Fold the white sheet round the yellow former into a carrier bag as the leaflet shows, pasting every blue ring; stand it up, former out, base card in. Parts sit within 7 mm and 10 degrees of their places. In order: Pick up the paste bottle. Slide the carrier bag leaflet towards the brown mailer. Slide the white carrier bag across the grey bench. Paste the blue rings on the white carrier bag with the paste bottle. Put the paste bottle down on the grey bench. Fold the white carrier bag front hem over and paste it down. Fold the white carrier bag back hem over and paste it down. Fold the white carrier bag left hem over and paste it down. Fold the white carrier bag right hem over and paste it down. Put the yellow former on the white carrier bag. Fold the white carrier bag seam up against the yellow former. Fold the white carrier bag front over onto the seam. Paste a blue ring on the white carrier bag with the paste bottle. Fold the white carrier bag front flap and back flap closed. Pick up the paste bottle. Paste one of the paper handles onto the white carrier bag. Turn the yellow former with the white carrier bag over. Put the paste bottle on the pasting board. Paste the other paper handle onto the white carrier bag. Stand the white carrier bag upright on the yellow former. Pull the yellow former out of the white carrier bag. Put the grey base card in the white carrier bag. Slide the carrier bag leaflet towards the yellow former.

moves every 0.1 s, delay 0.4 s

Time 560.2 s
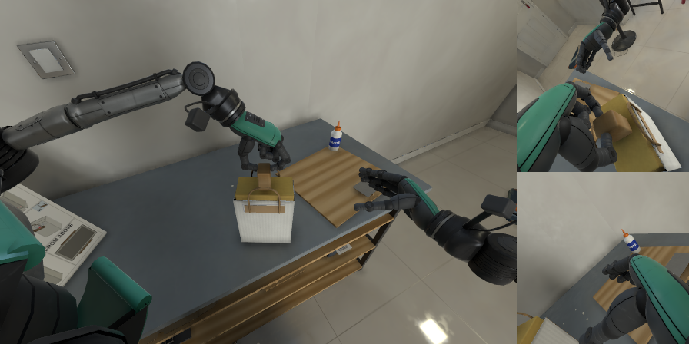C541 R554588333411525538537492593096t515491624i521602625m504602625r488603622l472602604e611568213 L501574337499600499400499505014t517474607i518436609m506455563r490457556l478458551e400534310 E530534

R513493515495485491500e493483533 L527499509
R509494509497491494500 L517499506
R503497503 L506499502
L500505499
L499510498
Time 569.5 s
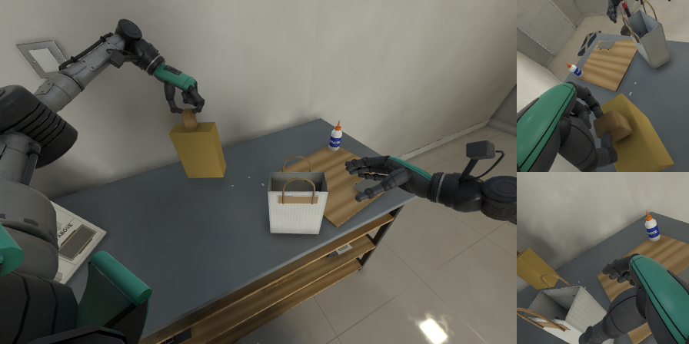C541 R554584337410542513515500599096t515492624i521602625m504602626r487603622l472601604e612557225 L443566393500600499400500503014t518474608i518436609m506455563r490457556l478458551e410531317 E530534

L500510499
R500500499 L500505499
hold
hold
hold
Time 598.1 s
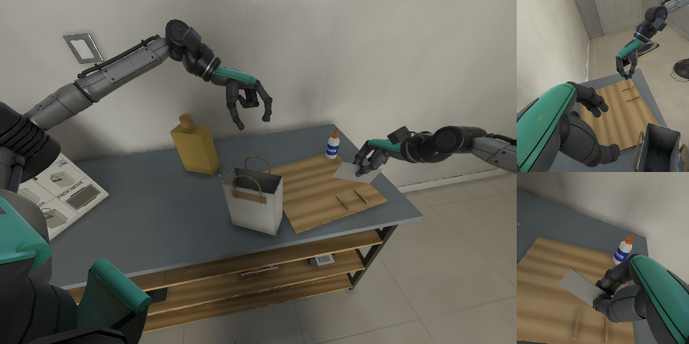C541 R563595356458590509499490599000t515541625i524554626m507553625r490543556l478542551e603545246 L498556363523593471412507454040t515482625i523426625m506427625r490460566l478461560e404534313 E530534

R488486491500511517500 L532500492495481500500t501490498i500505499m500505498r500500498l501499498e512492508
R488486490500511516500 L532500492496482500500t500499500i500501500m501500500r500500501l501500500
R487486490501510516500e507492489 L532500493496482500500m500499500r500500501
R487486491501510516500e506496489 L532500492495482500500r500500501l500500501
R487487491500510516500 L532500492495481499500
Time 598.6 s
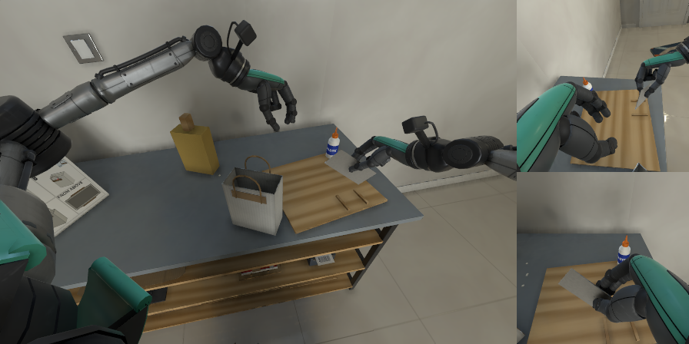C541 R556587352438576520520491598000t515541625i524554626m507553625r490543556l478542551e608544238 L514557359532590471429502429029t515475624i523432625m506432625r490460566l478461560e409532316 E530534

R487487491500510516500 L530501492495482499500
R492491495500507510500 L519500495497489500500
R497496498500502504500
L500500501500499500500
hold
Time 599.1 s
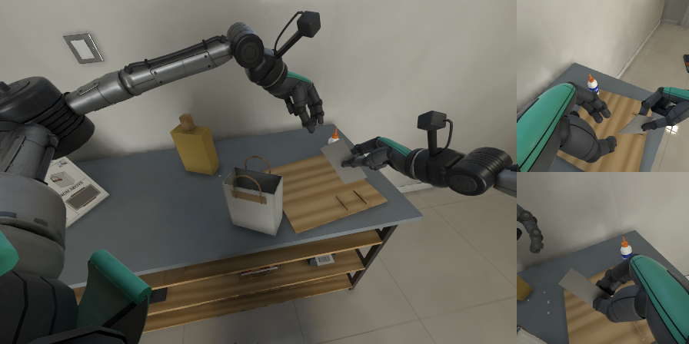C541 R548579348423553536541499591000t515541625i524554626m507553625r490543556l478542551e611546232 L533557355542587475459494409028t515475624i523432625m506432625r490460566l479461560e420528322 E530534

hold
R501500500 L502508495497501499500
L504516492495501498500
L505516493496500498500
L505511495
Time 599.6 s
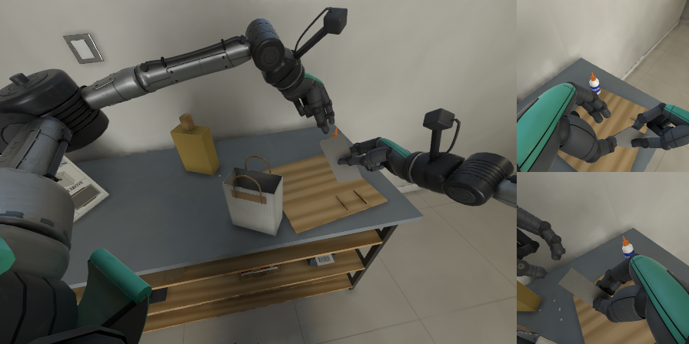C541 R547578347422551537543500590000t515541625i524554626m507553625r490543556l478542551e611547231 L535557355543587476462493408028t515475624i523432625m506432625r490460566l479461560e422527323 E530534

L504509496
L504508496
L503505498
hold
hold
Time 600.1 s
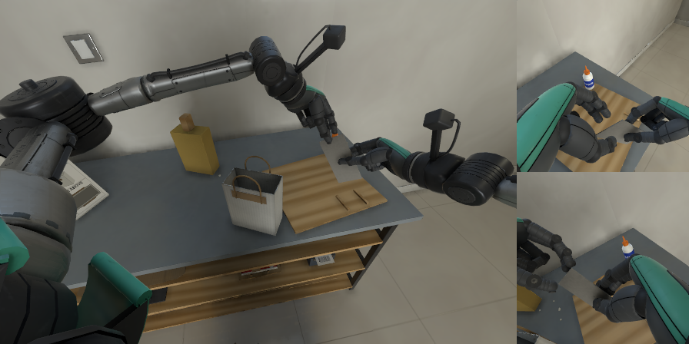C541 R547578347422551537543500590000t515541625i524554626m507553625r490543556l478542551e611547232 L537564352545585471462489408028t515475624i523432625m506432625r490460566l479461560e422530323 E530534

Lt500497500i500503500m500502500
Lt500494500i500505500m500504500
Lm500504500
Lt500495500i500505500m500504500
Lt500496500i500505500m500504500
Lt500496500i500505500m500504500
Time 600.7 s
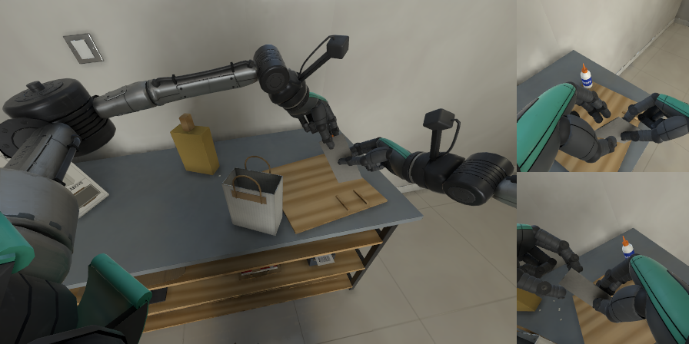C541 R547578347422551537543500590000t515541625i524554626m507553625r490543556l478542551e611547232 L538565351545585472462489408023t515472624i523435625m506434625r490460566l479461560e423531324 E530534

Lt500496500i500505500m500504500
Lt500495500i500505500m500504500
Lt500495500i500505500m500504500
Lt500495500i500506500m500504500
Lt500495500m500505500
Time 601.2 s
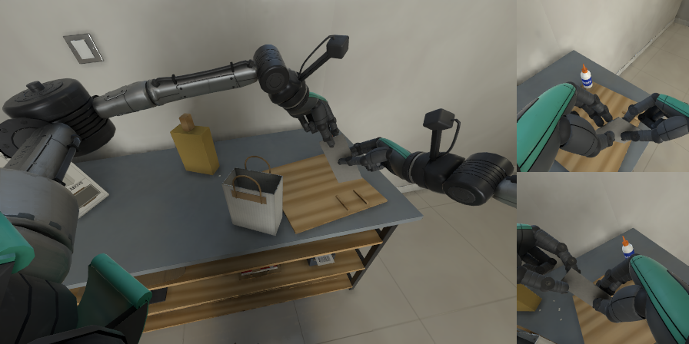C541 R547578347422551537543500590000t515541625i524554626m507553625r490543556l478542551e611547232 L538565351545585472462489408009t515465624i523443626m506440625r490460566l479461560e423531324 E530534

Lt500499500i500501499m500505500
Lt500496499i499504499m500500499
Lt501491497i499505498m500501499r500500498l500500499
Lt501487495i499505498m500502498r500500497l501500497
Lt501489496r500500497
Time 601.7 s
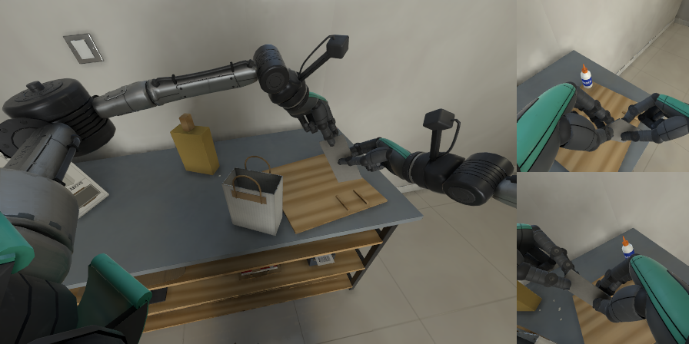C541 R547578347422551537543500590000t515541625i524553625m507553625r490543556l478542551e611547232 L538565351545585472462489408000t515461625i524448626m506447626r490460566l479461560e423531324 E530534

Li498507498r500500497l501500497
Rt500507498i500498499m499496498 Lr500500497
Rt500502499i500499499m500499499 Lr500500497l500500498
Rt500499500i500501500m500501500 Lr500500497l500500498
Rt500499500i500501500m500501500
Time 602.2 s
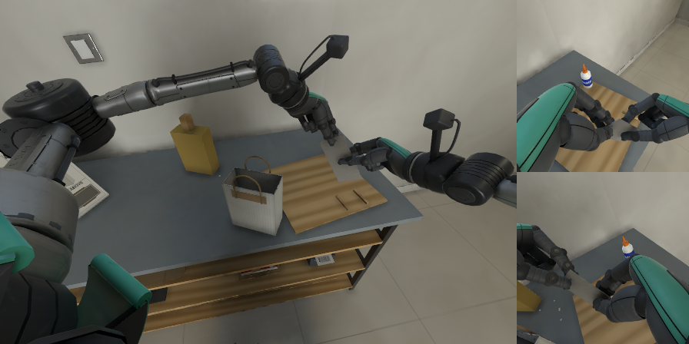C541 R547578347422551537543500590000t515541625i524553625m507553625r490543556l478542551e611547232 L538565351545585472462489408000t515459624i524448626m506446625r490460563l479461557e423531324 E530534

Rt500499500i500502500m500502500 Li499506498r500499497l500499498
Rt500498500i500503500m500503500
Rt500495500i500506500m500506500r500499501l500499501
Rt500490499i500510500m500510500r500499502l501497503 Li498505498m499504498r500499499l500499499
Rt500486499i500514500m500514500r500498506l501497504
